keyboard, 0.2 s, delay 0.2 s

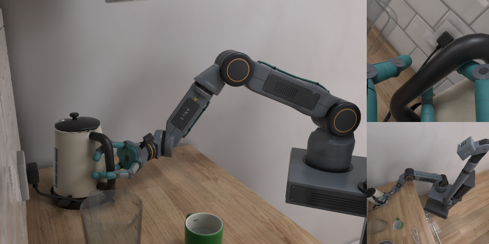R -203 374 774, -60 -2 -80, -78 -20 59, 44, tips 0 -33 146, 24 14 146, -25 13 146. Camera 497, 1 30 95, 100 -2 0

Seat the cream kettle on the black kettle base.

> k1 e1 l2 x5 thumb 0 -14 7 index 24 14 12 middle -24 14 12
